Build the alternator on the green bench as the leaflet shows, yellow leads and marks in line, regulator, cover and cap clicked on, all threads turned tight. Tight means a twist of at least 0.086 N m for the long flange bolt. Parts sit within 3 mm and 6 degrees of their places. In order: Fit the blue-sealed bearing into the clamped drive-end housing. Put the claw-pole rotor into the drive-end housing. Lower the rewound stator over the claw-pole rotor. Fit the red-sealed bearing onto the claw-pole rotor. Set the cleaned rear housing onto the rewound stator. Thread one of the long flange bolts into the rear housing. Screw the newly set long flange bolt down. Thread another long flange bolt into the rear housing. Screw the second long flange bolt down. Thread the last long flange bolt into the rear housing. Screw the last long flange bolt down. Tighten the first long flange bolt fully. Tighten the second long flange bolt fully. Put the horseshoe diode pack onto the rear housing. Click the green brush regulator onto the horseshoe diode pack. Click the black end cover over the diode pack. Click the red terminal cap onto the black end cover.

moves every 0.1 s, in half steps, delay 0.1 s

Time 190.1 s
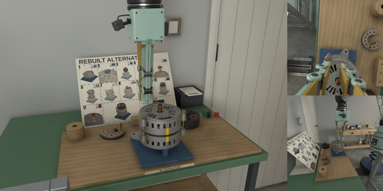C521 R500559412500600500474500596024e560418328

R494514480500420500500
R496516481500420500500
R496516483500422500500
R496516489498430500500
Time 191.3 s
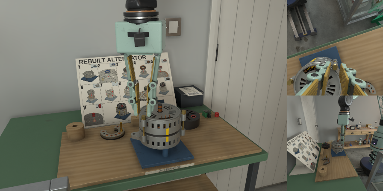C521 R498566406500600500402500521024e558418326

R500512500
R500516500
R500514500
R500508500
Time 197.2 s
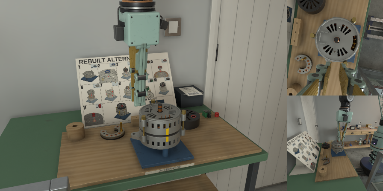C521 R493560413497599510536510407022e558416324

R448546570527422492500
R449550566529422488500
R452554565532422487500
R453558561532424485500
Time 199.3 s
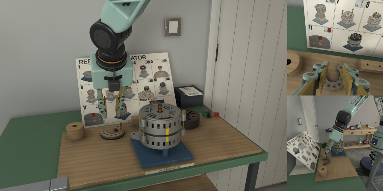C521 R469587446488588546597500525042e540443335

R500504500500500500540
R500514500500500500540
R498528500500500500539
R498544500
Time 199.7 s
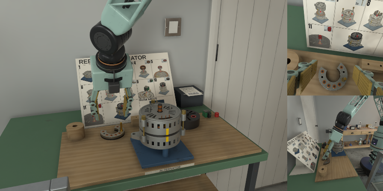C521 R469589446488588546597500525098e540444335

R498554500
R500552500
R500542500
R500530500
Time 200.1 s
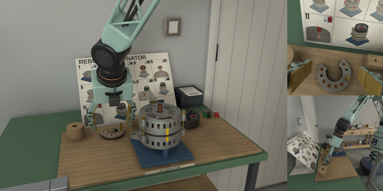C521 R468601446489588546597500525116e537450338

R500524498
R500516498
R500504500
hold
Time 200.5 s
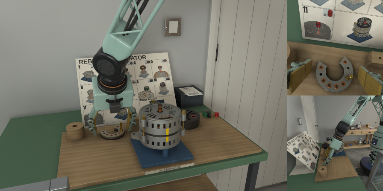C521 R468605446488588546597500525116e536453339

hold
R500500500500500500460
R500500500500500500460
R500500500500500500460
R500500500500500500460
R500500500500500500460
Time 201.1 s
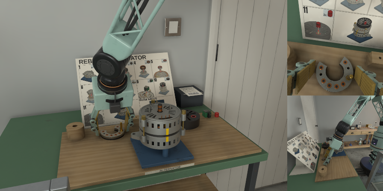C521 R468605446488588546597500525093e536453339

R502500500500500500490
R500500500500500500490
R500500500500500500490
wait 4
R500484500
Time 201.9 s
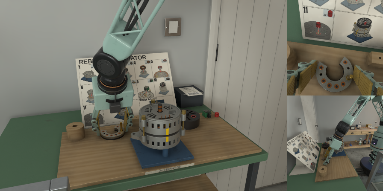C521 R468605446488588546597500525092e536453339

R502464500
R505436495500506500500
R512418493498510500500
R520404486498512500500
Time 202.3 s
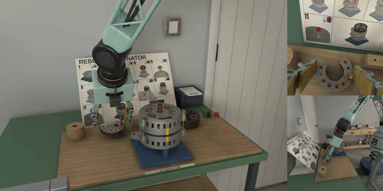C521 R469598445488588547597500523092e538448337

R532402479498514500500
R542408471499514498500
R551412467497514497500
R560420463497514497500
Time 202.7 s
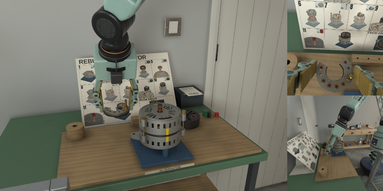C521 R475577441492587548599501514092e544432329

R565426458497514497500
R573436453497514497500
R577446451497514495500
R582460448497516495500
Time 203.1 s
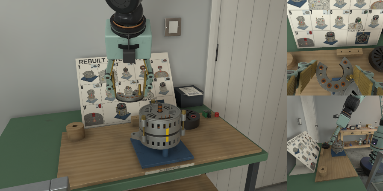C521 R489561432496588548600502505092e553416320

R584476448497516495500
R577500454497514495500
R560524463497512497500
R534536477499508498500
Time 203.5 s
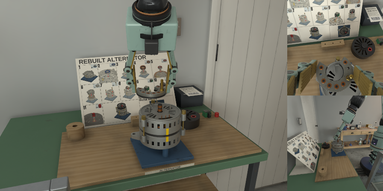C521 R506555421501588548600501495092e562404312

R515534489499506496500
R503522497
hold
hold
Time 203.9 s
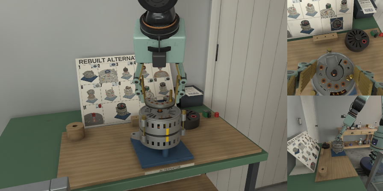C521 R511562418505588547600500491092e561406313

R500498498500500502500
hold
R500504500
R500516500
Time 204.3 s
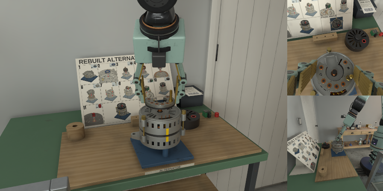C521 R511562417504588547600500490092e561405312

R500524500
R500524498
R500520498
R500516500
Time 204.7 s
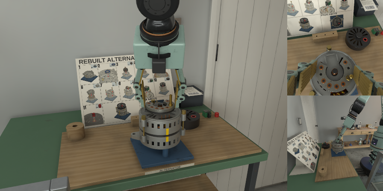C521 R511567417504588547600500490092e560408314

R500512500
hold
hold
hold
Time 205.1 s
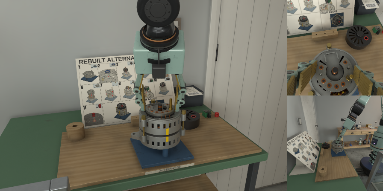C521 R511569417505588547600500491092e559409315

R500500500500500500512
hold
hold
hold
R500492500
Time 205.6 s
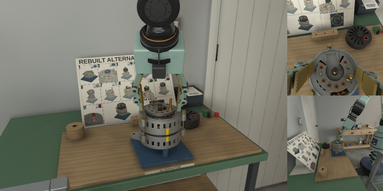C521 R511569417505588547600500491104e559409315

R500476500
R511464513500498500500
R532462536498494500500
R554476560496490501500
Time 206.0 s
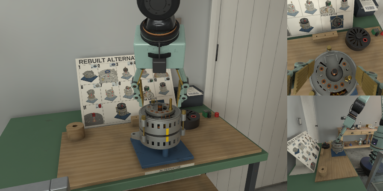C521 R512564418504588548600500491104e561407314

R564498575496490501500
R569516580498490501500
R569524582498488500500
R571526581500488500500
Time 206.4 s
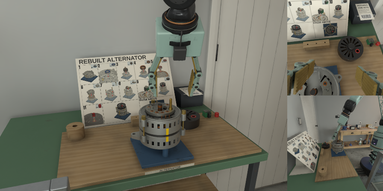C521 R525563433501589545600500499104e571408322

R569530580500488500500
R570536578500490500500
R568538578500490500500
R566540575500488500500
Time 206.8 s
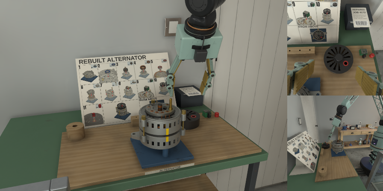C521 R540570451497591542600499508104e580414335

R568540576502488500500
R566544575502490500500
R565548573502490500500
R558550567502490500500
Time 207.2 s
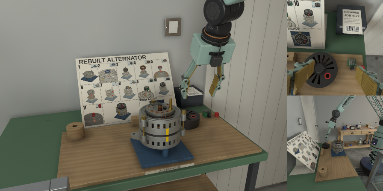C521 R555579467494591540599499516104e589424349

R550548557502490500500
R537544544502492500500
R525538526504496501500
R513526513504498501500
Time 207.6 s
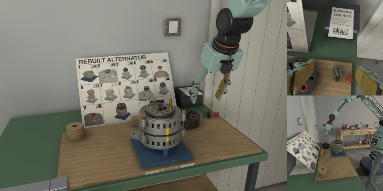C521 R566589480491592539597500524104e597436360

hold
hold
hold
hold
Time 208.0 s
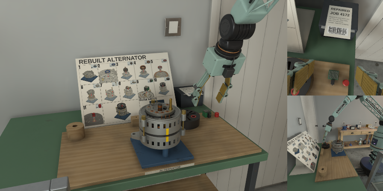C521 R568592482490591540597500525104e598438361

R500502500500500500460
R500502500500500500460
R500504500500500500460
R500506500500500500460
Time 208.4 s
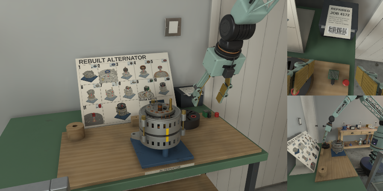C521 R568593481490591540597500525102e598438361

R498514501500500500462
R498526501
R500536502
R500536500
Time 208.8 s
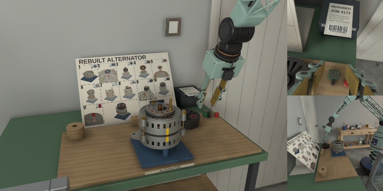C521 R567596482490591540597500525052e597440363

R500532500
R500526500
R500514500
hold
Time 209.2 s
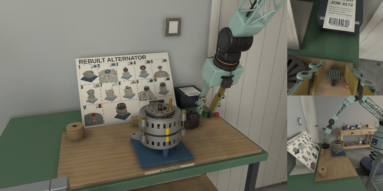C521 R567603482490591540597500525052e597445365

hold
R500500500
R500500500500500500460
R500500500500500500460
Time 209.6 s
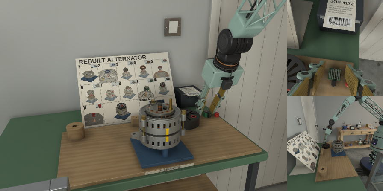C521 R567603482490591540597500525052e597445365

R500500500500500500460
R500500500500500500460
R500500500500500500464
hold
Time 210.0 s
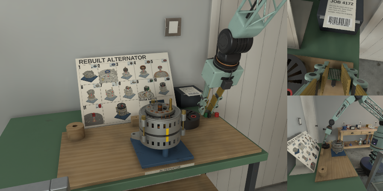C521 R567603482490591540597500525029e597445365

hold
hold
R500484500
R497464497
R481440483
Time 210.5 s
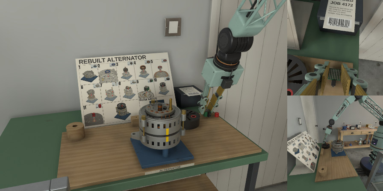C521 R567601482490591540597500525028e597444365

R464430469
R451426454
R443430445
R436434442
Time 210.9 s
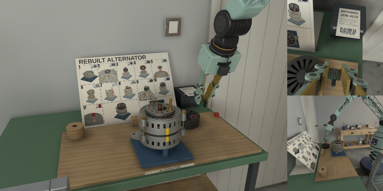C521 R559586474489591541597500525028e594433356

R434436439
R433440437
R431444436
R429450436
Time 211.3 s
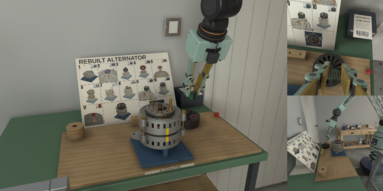C521 R544572461490591541597500525028e587420344

R427452433
R425454433
R425456433
R424464431
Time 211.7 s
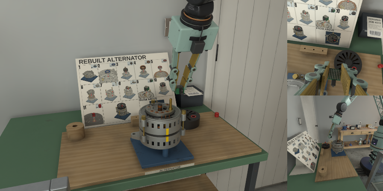C521 R528561446490591541597500525028e580411332

R424474429
R431488436498498500500
R443506447
R461524466
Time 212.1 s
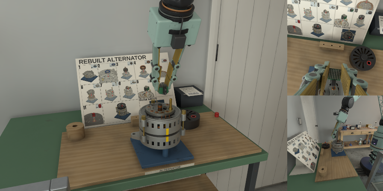C521 R513557432490591541597499525028e572406321

R481530483
R493520494
R499506498
hold
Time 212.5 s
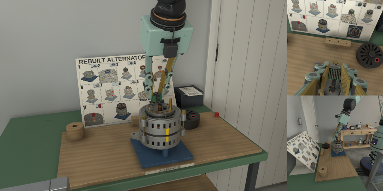C521 R509562428490591540597500525028e568408321

hold
R500512500
R500522502
R500526502500502500500
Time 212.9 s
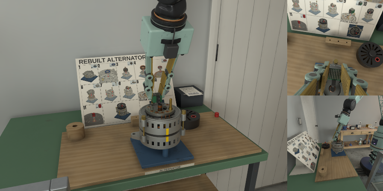C521 R509563428490591540597500525028e568408321

R500520500
R500518500500500500500
R500520500
R500518498
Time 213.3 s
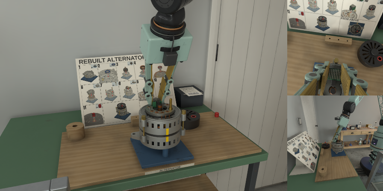C521 R509568429490591540597500525029e566411323

R500520500
R500522500
hold
hold
R500516500
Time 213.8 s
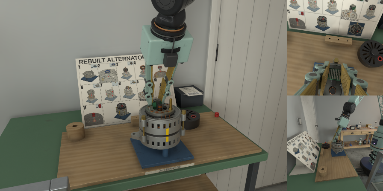C521 R509568429490591540597500525028e566411323

R500510500
R500502500
R500496500
hold
hold
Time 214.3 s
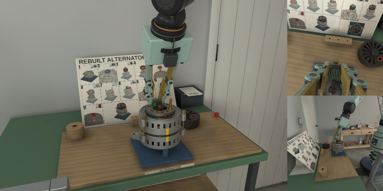C521 R509568429490591540597500525028e566411323

R500496500498500500525
hold
hold
hold
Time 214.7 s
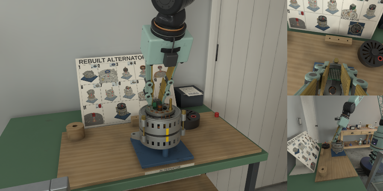C521 R509568429490591540597500525028e566411323

hold
hold
R500498498
hold
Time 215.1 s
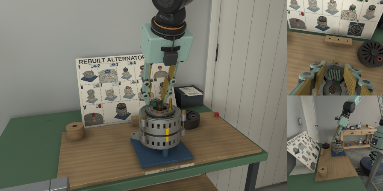C521 R509567429490591540597500525053e567411323

hold
hold
R500494500
R500480500
R507462506500498500500
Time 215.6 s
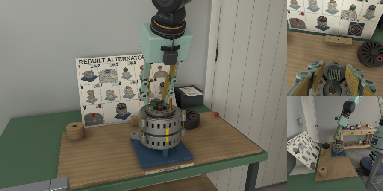C521 R509566429490591539597500525054e567410323

R518446519500496500500
R534458539500494500500
R550492557500492500500
R560530570498492500500
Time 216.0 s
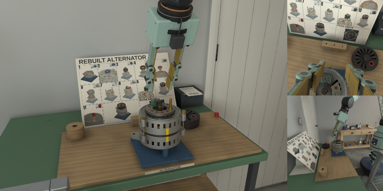C521 R514557434489591539596500528054e572407322

R560546570500492502500
R557552565501492502500
R556556560502494500500
R554560560502494500500
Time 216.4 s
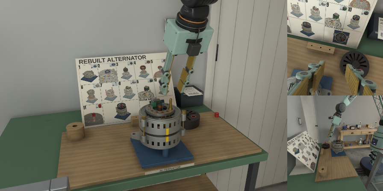C521 R527567449486592537594500534054e578414334

R552562558504492501500
R548560550504494501500
R539554542502494500500
R529544534
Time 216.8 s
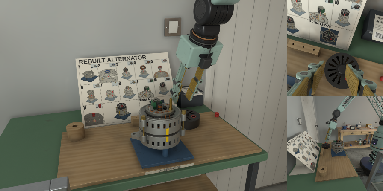C521 R537580461484592536592501539054e583424346

R519534523502498499500
R511522513504498499500
hold
hold
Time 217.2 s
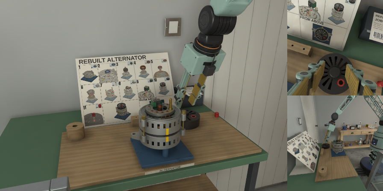C521 R541587465483591537591500541054e585430352

hold
hold
R500512500
R500524500
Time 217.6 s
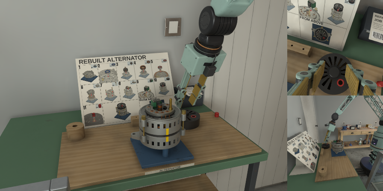C521 R541587465483591538591500541054e586430352

R500534500
R500534500
R500530500
R500524500
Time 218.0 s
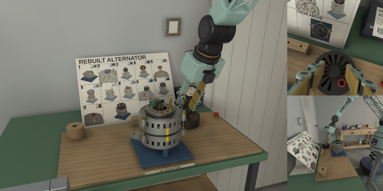C521 R541594465483591537591500541054e585434354

R500512500
R500504500
hold
hold
R500500500500500500460
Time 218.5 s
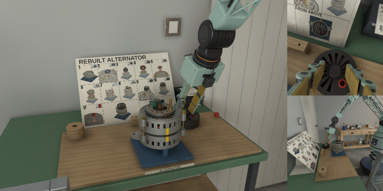C521 R541596465483591538591500541054e584436355

R500500500500500500460
R500500500500500500460
R500500500500500500460
hold
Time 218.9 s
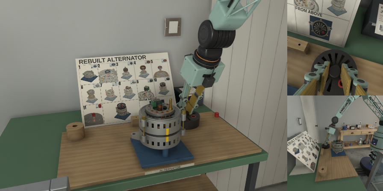C521 R541596465483591538591500541030e584436355

hold
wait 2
R500484500
R500464500
R497436493
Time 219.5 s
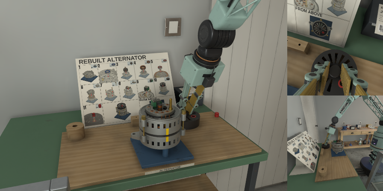C521 R541595465483591538591500541029e584435355

R495418488
R487404478498500500500
R480402471
R474408461
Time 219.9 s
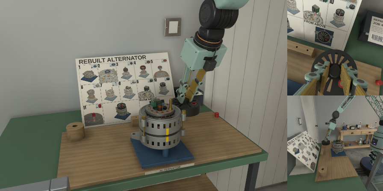C521 R540578463483591538591500541029e586424347

R470410452
R464416444
R461420439
R458428435
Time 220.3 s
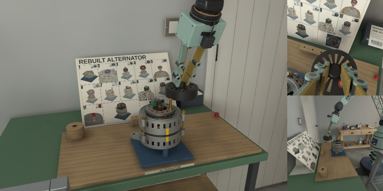C521 R534558452483591538591500541029e585411334

R455436428498498500500
R451444423
R449458418
R448480416
